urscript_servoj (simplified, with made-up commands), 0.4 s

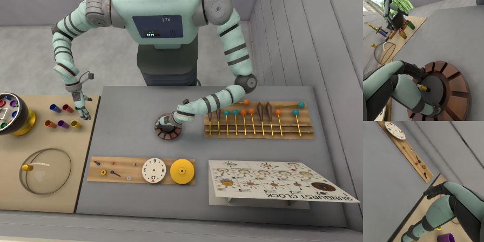R joints -10 61 12 135 72 -81 49, 380 -363 840, 0 -1 -100, 99 11 0, 81, tips 13 -10 103, 18 89 104, 3 90 105. L joints 53 37 -54 102 91 -72 -7, 433 15 770, -1 0 -100, -4 100 0, 61, tips 13 -2 104, 20 -76 105, 5 -76 105. Torso joints 199. Base. Camera 731 146 1619, -35 -7 -93, -4 100 -6
right: servoj([-0.1680, 1.0605, 0.2170, 2.3483, 1.2511, -1.4161, 0.8533])
right: rq_move(0)
right: set_thumb([0.013, -0.010, 0.103])
right: set_index([0.018, 0.089, 0.104])
right: set_middle([0.003, 0.090, 0.105])
left: servoj([0.9212, 0.6411, -0.9375, 1.7781, 1.5873, -1.2514, -0.1148])
left: rq_move(61)
left: set_thumb([0.013, -0.002, 0.104])
left: set_index([0.020, -0.076, 0.105])
left: set_middle([0.005, -0.076, 0.105])
set_torso([0.199])
set_base([0.000, 0.000, 0.0000])

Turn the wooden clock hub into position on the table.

right: servoj([-0.1663, 1.0611, 0.2160, 2.3473, 1.2515, -1.4165, 0.8536])
left: servoj([0.9110, 0.6348, -0.9408, 1.7649, 1.5753, -1.2405, -0.1313])
left: rq_move(103)
left: set_thumb([0.013, -0.017, 0.104])
left: set_index([0.019, -0.071, 0.105])
left: set_middle([0.005, -0.069, 0.105])
set_base([0.000, 0.000, -0.0001])
